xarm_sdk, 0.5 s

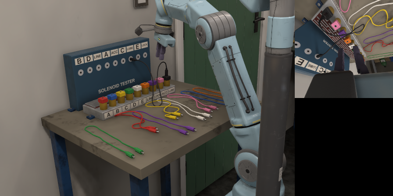R 574 -123 188, 19 8 -98, -92 37 -15, 21. Camera -374 836 504, 69 -64 -34, -70 -72 -5
arm.set_servo_cartesian([574.3, -122.5, 187.8, -171.4, 8.2, -110.6])
arm.set_gripper_position(250)

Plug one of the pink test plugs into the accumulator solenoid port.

arm.set_servo_cartesian([510.4, -125.6, 154.9, -190.2, 10.1, -66.8])
